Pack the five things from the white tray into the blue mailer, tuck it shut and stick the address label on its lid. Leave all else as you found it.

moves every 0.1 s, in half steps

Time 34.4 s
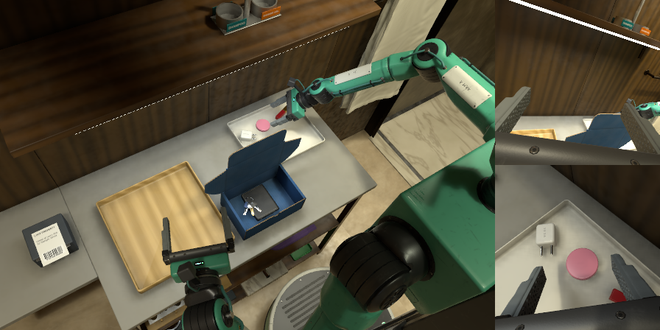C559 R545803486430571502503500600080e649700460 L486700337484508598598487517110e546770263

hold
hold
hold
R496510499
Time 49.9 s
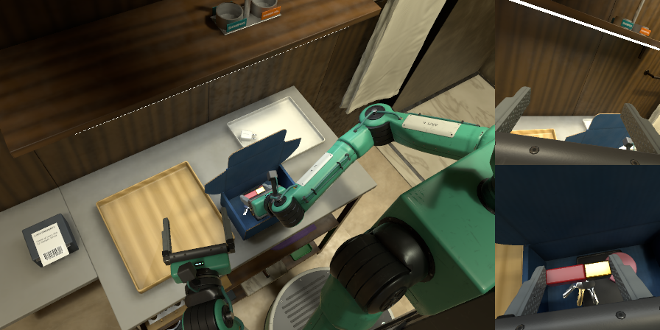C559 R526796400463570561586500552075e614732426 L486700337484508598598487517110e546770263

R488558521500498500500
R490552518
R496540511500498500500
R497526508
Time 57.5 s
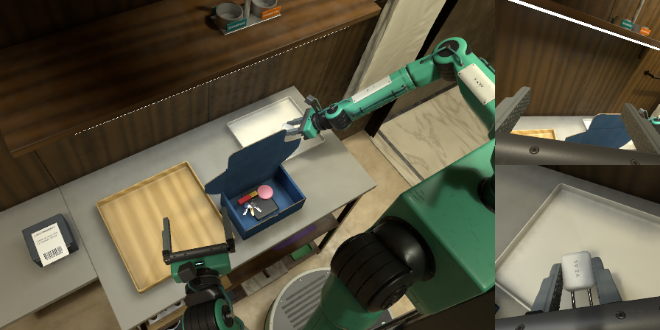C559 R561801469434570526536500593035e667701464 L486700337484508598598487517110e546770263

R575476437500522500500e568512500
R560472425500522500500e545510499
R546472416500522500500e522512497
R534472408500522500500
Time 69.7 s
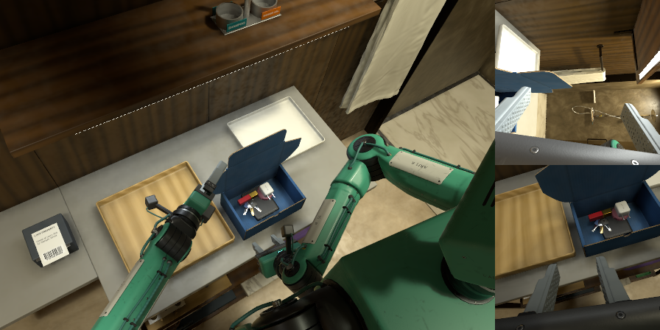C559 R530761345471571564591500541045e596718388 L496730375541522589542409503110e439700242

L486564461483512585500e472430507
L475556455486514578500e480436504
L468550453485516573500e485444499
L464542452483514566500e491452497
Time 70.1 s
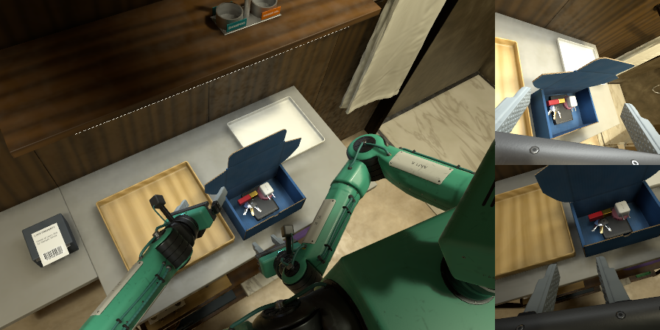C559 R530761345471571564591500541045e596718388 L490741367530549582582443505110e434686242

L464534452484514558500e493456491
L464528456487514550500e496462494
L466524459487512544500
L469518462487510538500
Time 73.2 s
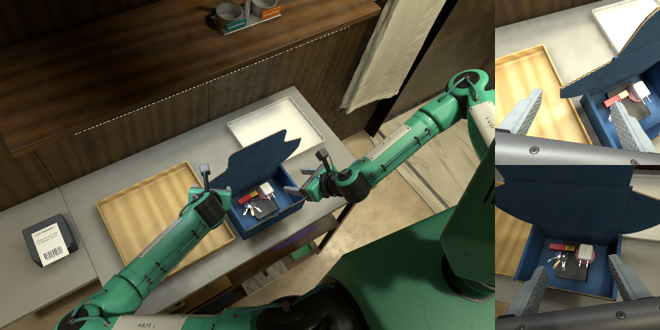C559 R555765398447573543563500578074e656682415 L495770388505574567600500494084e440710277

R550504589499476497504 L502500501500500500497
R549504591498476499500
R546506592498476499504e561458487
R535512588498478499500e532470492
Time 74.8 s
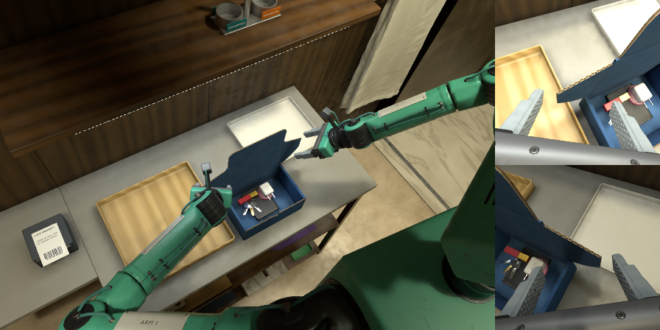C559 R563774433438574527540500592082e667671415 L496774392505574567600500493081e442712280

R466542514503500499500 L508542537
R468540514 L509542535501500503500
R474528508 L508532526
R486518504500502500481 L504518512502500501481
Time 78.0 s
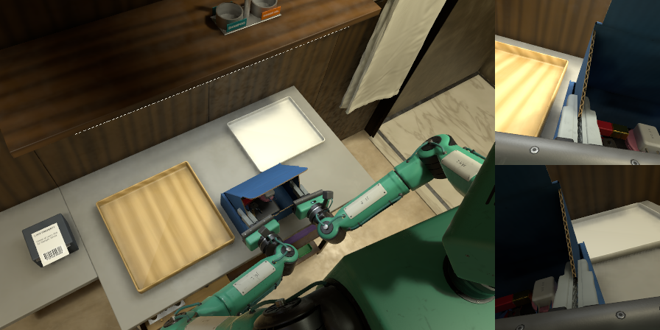C559 R559795411455522587589506545003e650726396 L518795384445521581582494557002e482751282

hold
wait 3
R499498497
R497498497
hold
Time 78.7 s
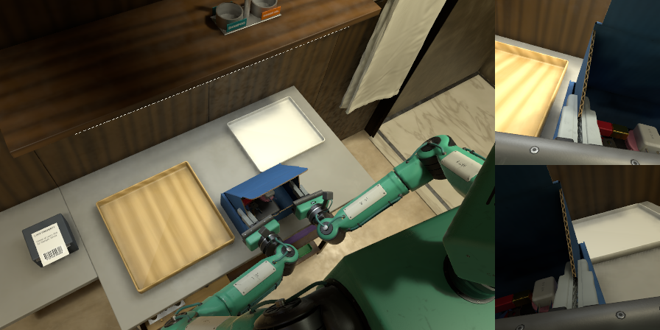C559 R559795411455522587589506545003e650726395 L518795384445521581582494557002e482751282

hold
R499498497
R499498497500500500513
hold
hold
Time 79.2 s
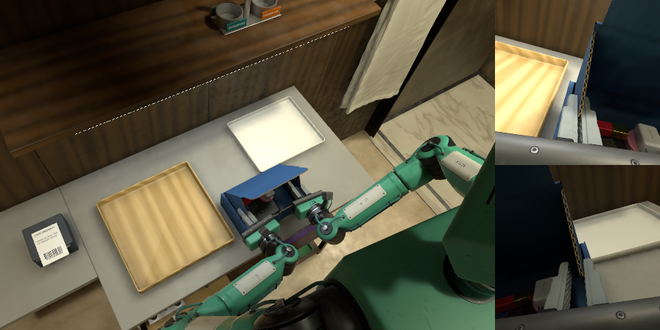C559 R559795410455522587589506544016e649726395 L518795384445521581582494557002e483751282

R501498498
R501498496
R507494486
R514490471500500500506
R524482449498502499500
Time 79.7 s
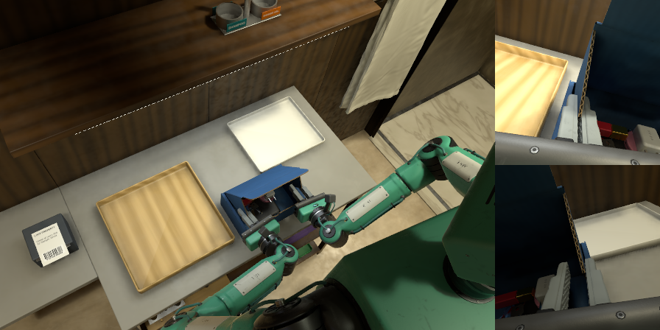C559 R561794406456523587589506544022e651726395 L518795384445521581582494557002e482751282

R529472434495504502505e521504495
R519460452485506507500e520494503
R503452478475512512500e520486509
R493448491471514516500 L495504496496504501500
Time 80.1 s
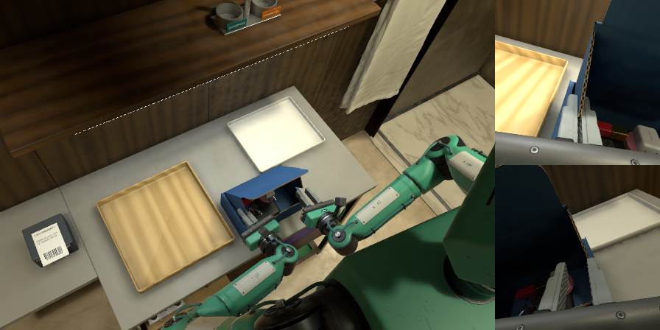C559 R564786398459530586591515538025e656725395 L518795384445521581582494557002e482751282

R489448494471514516505 L494504494492508504500
R491446495471514516500 L492502493492510506500
R490446492471514516500 L494502494492510504500
R492446493469514515500 L495502496495506502500
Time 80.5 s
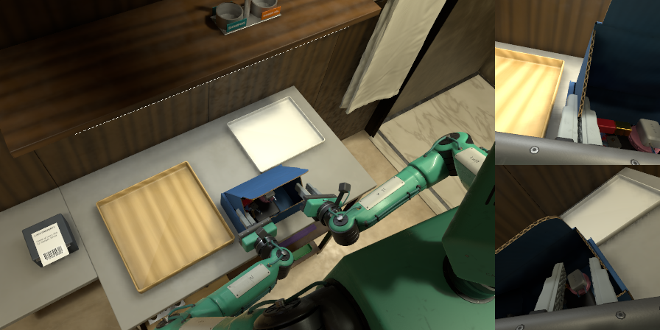C559 R562775397463545582592533524030e659723397 L517795383450521584586499551002e478749281

R492446493469514515504 L497504497
R491448490471514516500e503486510
R491448490471514516500
R490448492471514516500
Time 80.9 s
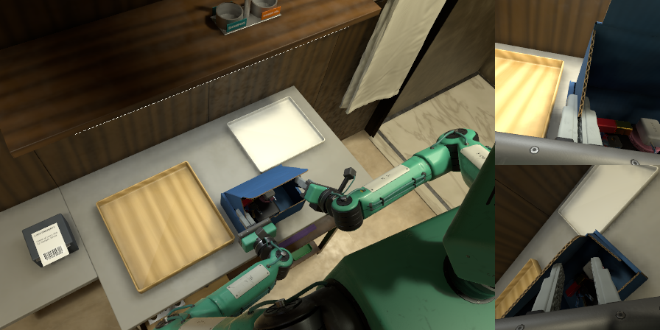C559 R560764395465559573589546505033e660720398 L517795383451521585587500550002e478748281

R490448492471514516505
R487450494471514516500
R485456495469514515500
R482460496469514515500
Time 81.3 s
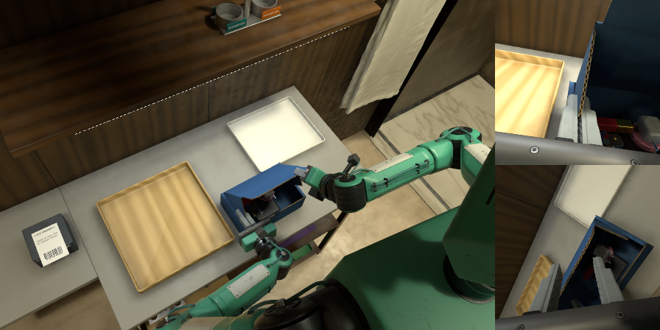C559 R557752394465572560581555481038e661719399 L517795383450520584586501550002e478748281

R482466498471512516504
R478472501471512516500
R478478503469514515500
R475484506469514515500
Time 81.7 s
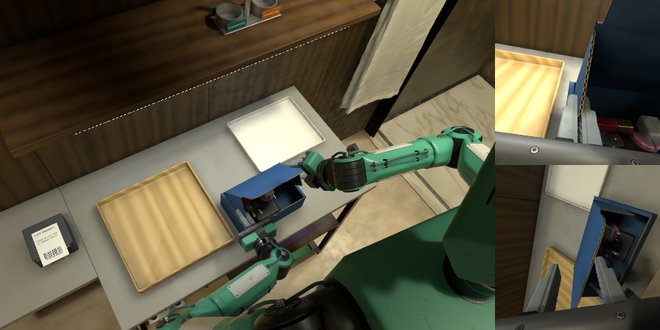C559 R553747395462580547572557461042e660719399 L517795383450520584586501550002e478748281

R472490507471514516503
R471494511471514516500
R471498511471514516500
R468502512471514516500
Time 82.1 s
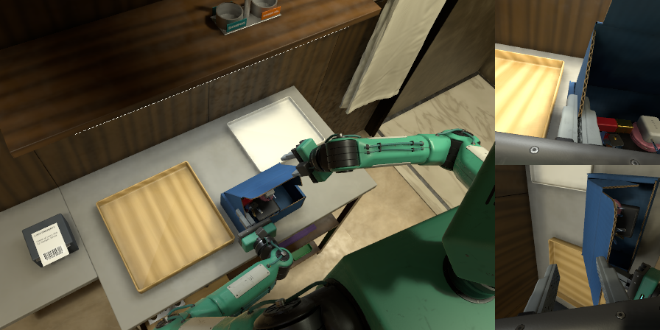C559 R546746397457584533560554441045e658721398 L517795383450520584586501550002e478748281

R468502514469514515504
R468500514472512514500
R471500511475512512500
R478500507482510511500
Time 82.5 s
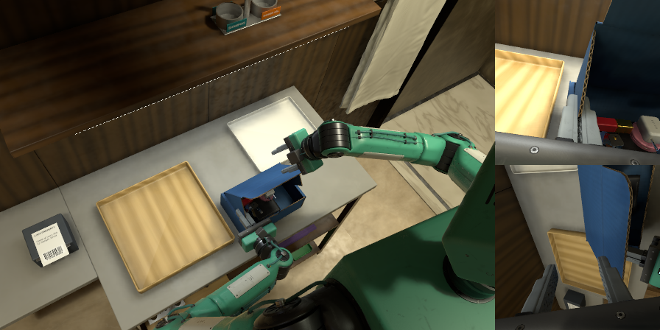C559 R540747400452585521551546427049e656723397 L517795383450520584586501550002e478748281

R488500504489506507500
R495498502494502504500
hold
hold
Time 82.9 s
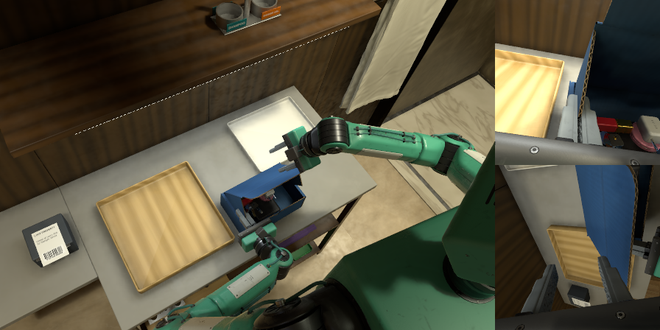C559 R538747401449585517547543423049e656724396 L517795383450520584586501550002e478748281

hold
R501508496501500498500
R501520496499500497493
R504532495497498497500
R506540494497498497513
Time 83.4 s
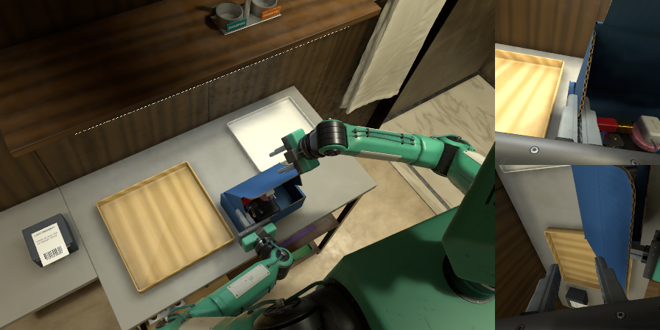C559 R539751401451586515548542423042e656725395 L517795383450520584586501550002e478748281

R508532490
R506520487498500499521
R507518486
R507522486496500499507
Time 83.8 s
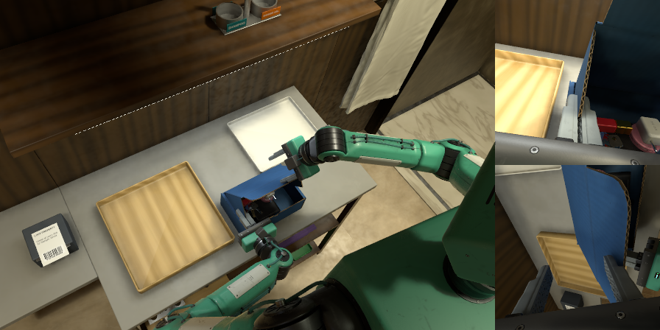C559 R540757399451586514549540422063e658727393 L517795383451520585586501550002e478748281

R506530487497500497500
R505536491497500497503
R504542495497500497500
R501544498
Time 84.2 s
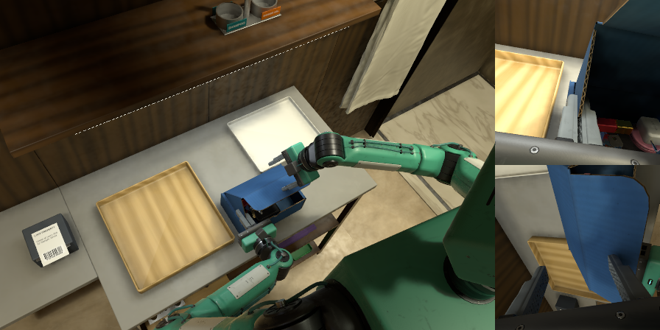C559 R541763397453588511549536421073e659729391 L517795383451520585587501550002e478748281

R498544506499500497500
R495542509498500499496
R492538510498500499500
R492534510499500497491
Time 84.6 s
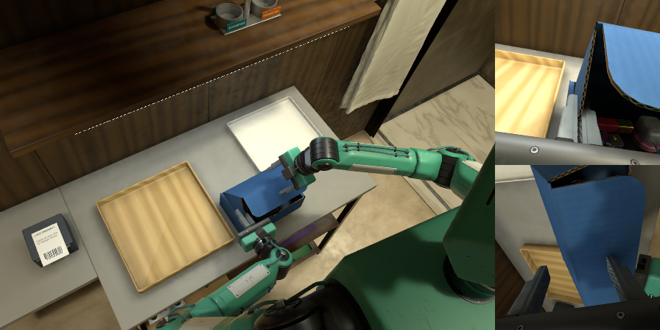C559 R541771398454589509550534420069e658731390 L517795383450520584586501551002e478749281

R492528510
R494526511500500500489
R495524509498500499500
R494518511498500499489
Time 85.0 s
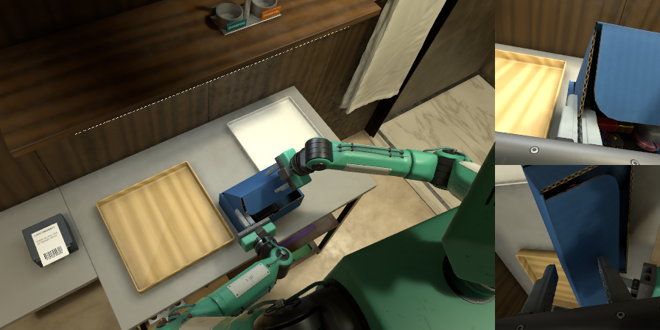C559 R539777400456589507551531420050e657732389 L516795384449520584586502552002e478749281

R495516509
R494510511501500498493
R495508507
R496508505500500500497 L504500495499504496514
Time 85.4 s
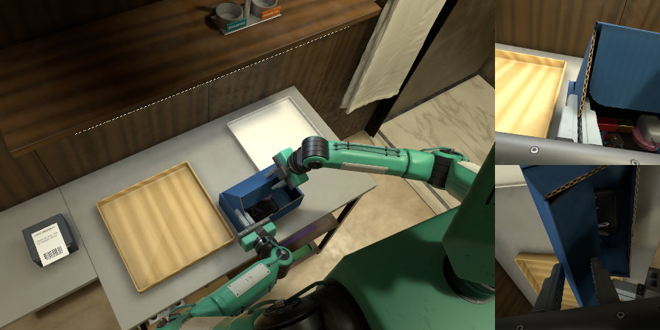C559 R538779402457590506551530419033e655732389 L516795384449521583585502552002e479749281

R499506504505500504500
R500504500509500505500 L504498495499504496505
R501502498 L508496488
R501500498504502501500 L514492473500500500505
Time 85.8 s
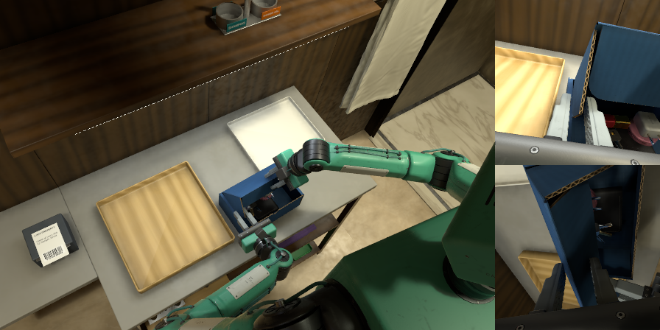C559 R538780402454589509550534420031e656733389 L517796383451522584586500550017e478748280

L521484446
R501502498502500501500 L519478426
R504506495505500504500 L486474425496504499500
R508510490513500506500 L450470443494510500496
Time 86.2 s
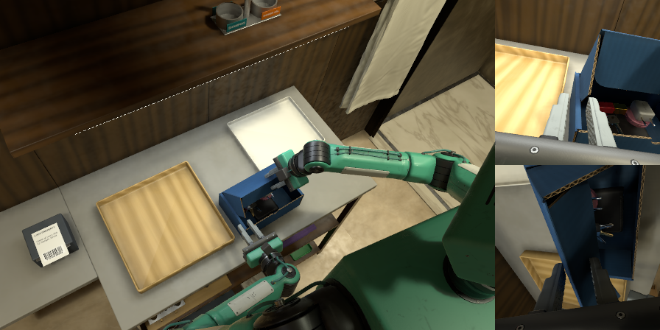C559 R538780402453588511549536421031e657733388 L519791368452523584587501550022e474747271

R509516486518500510500 L444472472488518498500e417440471
R510522482519500511503 L460476499482524498497
R514524479519500511500 L478480516478528497500
R514528479517500512503 L486482523476530496497
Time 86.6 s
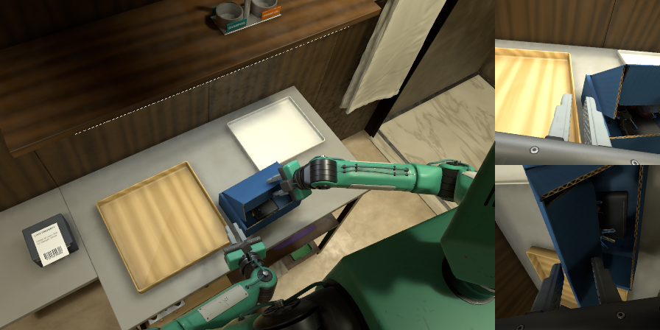C559 R540784399448582521546549426035e663738382 L510787366464533587593504537015e458734267

R513528481517498512500 L490482522478528497500
R511528481518498510503 L490482522478528497500
R510526482513500506500 L490482522476528496500
R510524484507500505508 L488482521476530496496
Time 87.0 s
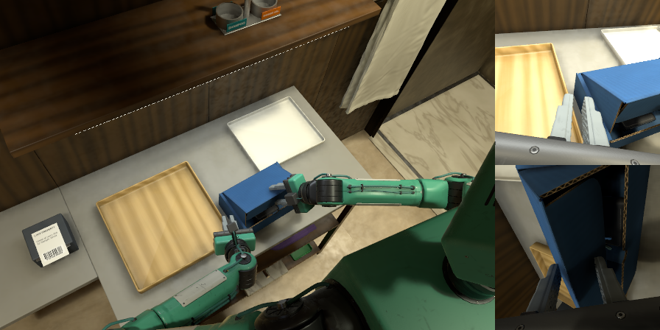C559 R542790395441575531543561433042e668742374 L507784371484549586599506515012e447722269

R509520486498500499500 L491482520478530497500
R508514488488500492508 L490484518478528497500
R509508486481500489500 L492484518478528497500
R508504488477500486506 L492484516480526495500
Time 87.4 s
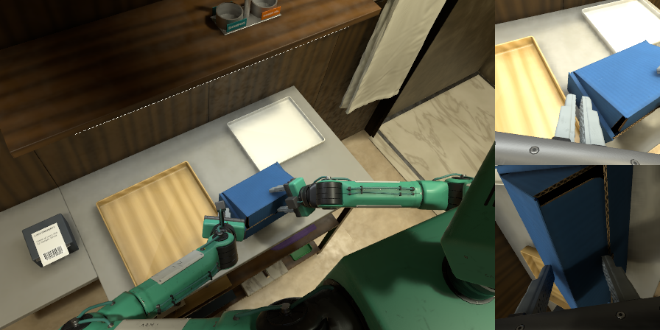C559 R544793393444578526544556430059e668742375 L504780376506565576599503490006e439708274

R508502488477500486500 L494486511484518497500
R508502488481500487517 L496490505490512499503
R512512483 L500494500496506501503
R513520481498500499508 L503498499498502499500
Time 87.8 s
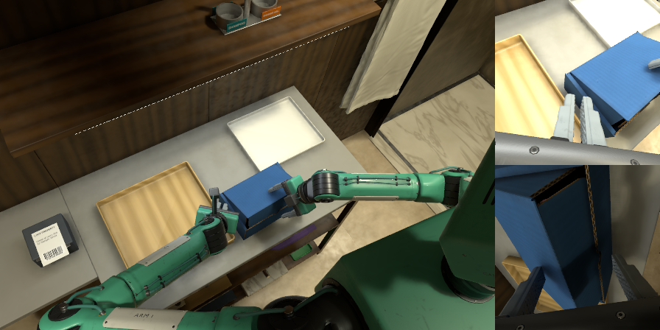C559 R545794391451585516549542424082e666740378 L503778378514570570598501480008e436701278

R516534478
R513540481 L503498499
R508538488
R505532493 L503498499500500500503
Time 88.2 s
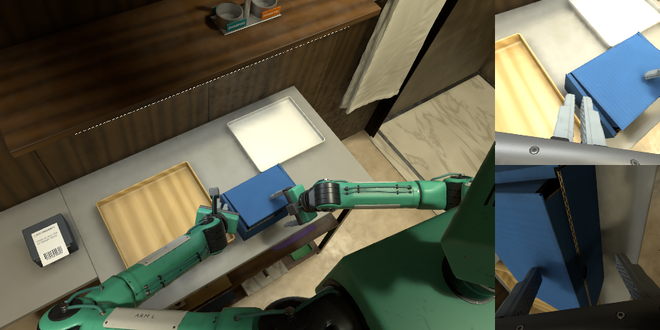C559 R548802387450585516548543424091e667742375 L503778378514571569598500479008e436701278

R503528497 L503498499500500500503
R503522497 L503498499500500500495
hold
hold
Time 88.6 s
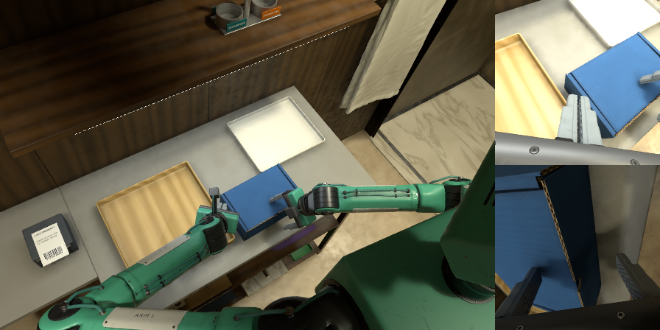C559 R548806387450585517548543424091e667743373 L503778378515571569598500479003e436701278

R503504499
hold
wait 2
R504488499 L501484498
R508470501e504484518 L499468497500498500505
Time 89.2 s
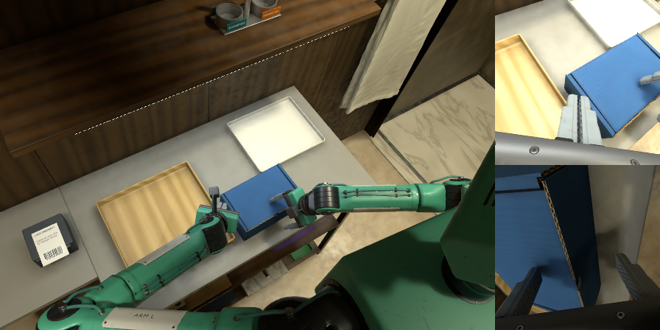C559 R548805387450585516548543424090e667743373 L503776378515571569598500480005e436700278

R508438507500498500500 L482456492501490496500
R511420510504492499494 L463456485502482488504
R509434511513482500500 L446474477503476484500
R504462514520474498495 L436496476505472480500
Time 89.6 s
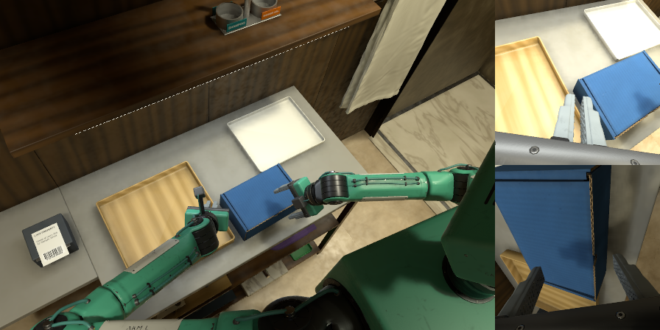C559 R550792389449584517555547431079e671737380 L494770374510569572599491494008e433695270

R500482517522470499500 L431508474503470480500
R500490519522468499495 L430508476503470480505
R500496517522470499500 L432508476505470480500
R500496517522470499495 L433510475505468480503
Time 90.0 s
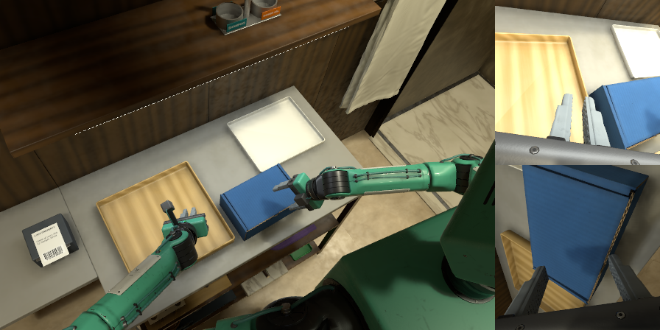C559 R549790393446582519569556454069e671732385 L478772369504566575596476516016e433693258

R503496516522470499500 L431508472503468480500
R503494516522470499495 L429508473503470480503
R501496515522470499500 L430508476505470480500
R499496515522470499495 L431508474505468480503
